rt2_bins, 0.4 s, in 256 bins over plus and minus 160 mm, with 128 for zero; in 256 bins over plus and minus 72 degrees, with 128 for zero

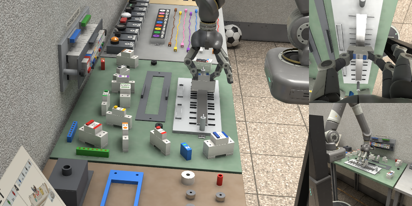R 362 -168 104, -1 0 -100, -100 0 1, 37, tips 0 -31 175, 30 95 176, 0 29 178, -30 95 176. Camera 417 1530 837, 7 -89 -45, -100 -9 4

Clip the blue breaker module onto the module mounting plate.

0 128 128 122 128 128 128 218 128 128 128 128 128 128 128 128 128 128 128 128
